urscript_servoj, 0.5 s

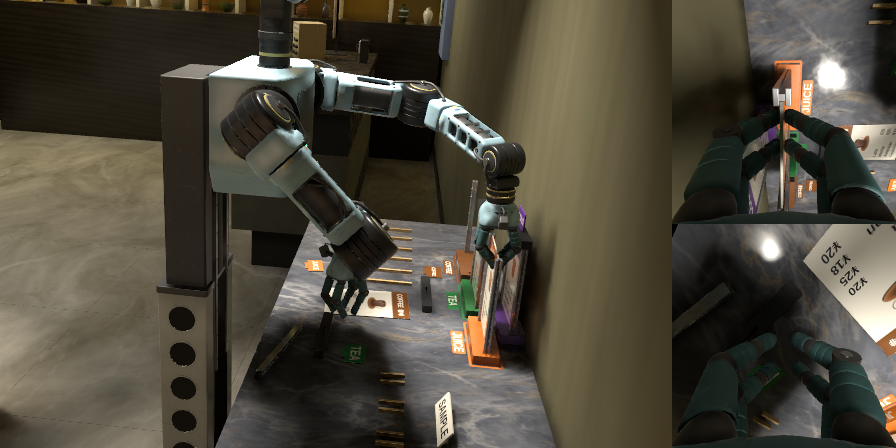R joints 46 4 -104 100 -137 85 -122, 213 67 65, 0 0 -100, 69 72 0, 14, tips 18 -15 131, 19 15 131, -19 15 131, -19 -15 131. L joints 85 16 -99 75 -95 78 -121, 533 51 223, 6 1 -100, -100 1 -6, 0, tips 19 6 130, 19 -8 130, -19 -8 129, -19 6 129. Torso joints 794. Base. Camera 329 -1368 782, -9 94 -34, 99 12 5
servoj([0.8028, 0.0777, -1.8129, 1.7529, -2.3860, 1.4751, -2.1311]) # right
rq_move(223) # right
set_thumb([0.018, -0.015, 0.131]) # right
set_index([0.019, 0.015, 0.131]) # right
set_middle([-0.019, 0.015, 0.131]) # right
set_ring([-0.019, -0.015, 0.131]) # right
servoj([1.4889, 0.2879, -1.7335, 1.3059, -1.6603, 1.3529, -2.1074]) # left
rq_move(255) # left
set_thumb([0.019, 0.006, 0.130]) # left
set_index([0.019, -0.008, 0.130]) # left
set_middle([-0.019, -0.008, 0.129]) # left
set_ring([-0.019, 0.006, 0.129]) # left
set_torso([0.794])
set_base([0.000, 0.000, 0.0000])

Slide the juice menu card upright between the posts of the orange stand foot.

servoj([0.8034, 0.0787, -1.8118, 1.7518, -2.3843, 1.4739, -2.1335]) # right
rq_move(222) # right
set_thumb([0.018, -0.016, 0.131]) # right
set_middle([-0.019, 0.016, 0.131]) # right
servoj([1.4740, 0.2796, -1.7412, 1.2901, -1.6701, 1.3370, -2.1115]) # left
set_thumb([0.019, 0.001, 0.127]) # left
set_index([0.019, 0.001, 0.126]) # left
set_middle([-0.019, -0.001, 0.127]) # left
set_ring([-0.019, -0.002, 0.126]) # left
